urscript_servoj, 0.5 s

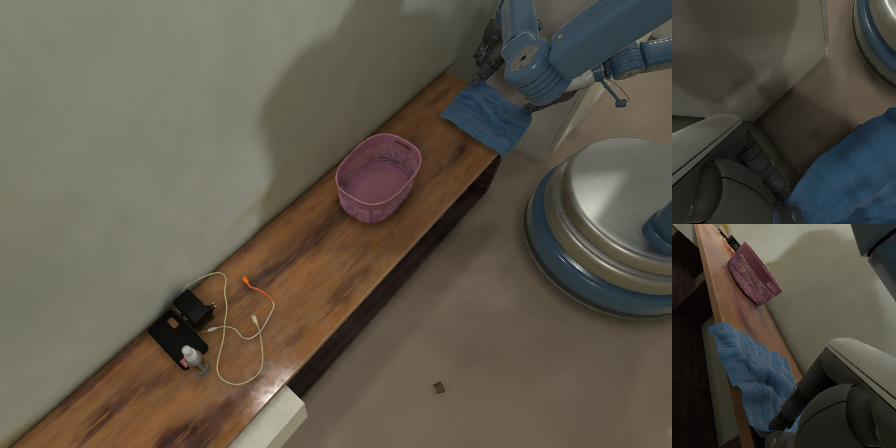R joints 7 15 -72 98 -13 -27 11, 378 246 31, 36 27 -89, 26 89 37, 0, tips 21 51 177, 25 69 177, 9 64 89, -15 62 79, -31 59 72. L joints 19 31 -44 92 30 -86 -34, 562 295 21, -14 64 -76, -28 71 65, 0, tips 22 -53 177, 24 -74 179, 9 -62 106, -14 -57 94, -30 -56 85. Torso joints 257. Camera -334 1273 1038, 49 -24 -84, -45 -89 -1
servoj([0.1201, 0.2629, -1.2653, 1.7029, -0.2296, -0.4753, 0.1899]) # right
rq_move(255) # right
set_thumb([0.021, 0.051, 0.177]) # right
set_index([0.025, 0.069, 0.177]) # right
set_middle([0.009, 0.064, 0.089]) # right
set_ring([-0.015, 0.062, 0.079]) # right
set_little([-0.031, 0.059, 0.072]) # right
servoj([0.3304, 0.5492, -0.7626, 1.6023, 0.5232, -1.4935, -0.6013]) # left
rq_move(255) # left
set_thumb([0.022, -0.053, 0.177]) # left
set_index([0.024, -0.074, 0.179]) # left
set_middle([0.009, -0.062, 0.106]) # left
set_ring([-0.014, -0.057, 0.094]) # left
set_little([-0.030, -0.056, 0.085]) # left
set_torso([0.257])

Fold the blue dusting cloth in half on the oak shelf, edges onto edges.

set_thumb([0.023, 0.066, 0.173]) # right
set_index([0.026, 0.059, 0.173]) # right
set_ring([-0.014, 0.061, 0.079]) # right
set_little([-0.031, 0.059, 0.071]) # right
servoj([0.3121, 0.5657, -0.7398, 1.6250, 0.5448, -1.4626, -0.6011]) # left
set_thumb([0.023, -0.077, 0.169]) # left
set_index([0.028, -0.051, 0.169]) # left
set_middle([0.009, -0.061, 0.101]) # left
set_ring([-0.014, -0.057, 0.090]) # left
set_little([-0.029, -0.056, 0.081]) # left
